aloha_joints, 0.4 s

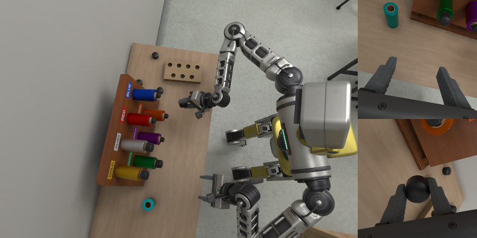R joints 73 61 -89 134 28 -86 15, 451 -244 144, 70 -20 -69, 59 -38 71, 34. L joints 64 37 -39 130 60 -111 55, 429 137 285, 57 -16 -81, -23 -97 3, 64. Torso joints 408. Base. Camera 511 85 1228, -2 -23 -97, -99 12 0
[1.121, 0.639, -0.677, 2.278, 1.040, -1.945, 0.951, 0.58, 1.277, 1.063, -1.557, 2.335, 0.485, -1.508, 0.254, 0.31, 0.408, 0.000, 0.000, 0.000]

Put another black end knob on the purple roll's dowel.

[1.121, 0.639, -0.676, 2.278, 1.040, -1.945, 0.951, 0.58, 1.279, 0.658, -1.623, 2.235, 0.229, -1.802, 0.395, 0.22, 0.408, 0.000, 0.000, 0.000]
